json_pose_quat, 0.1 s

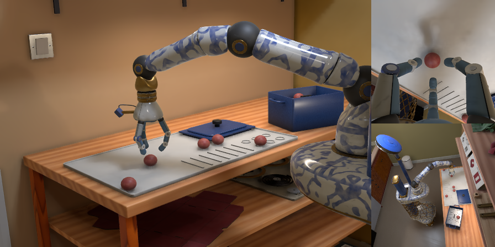R 614 286 65, 1 -1 -100, 27 -96 1, 52, tips 0 -34 147, 29 17 146, -29 17 146. Base. Camera -549 1172 505, 72 -65 -25, -67 -74 -4
{"arm": {"position": [0.614, 0.286, 0.065], "rotation": [0.005, 0.991, 0.134, 0.004], "gripper": 0.052, "thumb": [0.000, -0.034, 0.147], "index": [0.029, 0.017, 0.146], "middle": [-0.029, 0.017, 0.146]}, "base": [0.000, 0.000, 0.000]}

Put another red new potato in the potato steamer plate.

{"arm": {"position": [0.612, 0.287, 0.041], "gripper": 0.046, "thumb": [0.000, -0.030, 0.147], "index": [0.026, 0.016, 0.146], "middle": [-0.026, 0.015, 0.146]}}
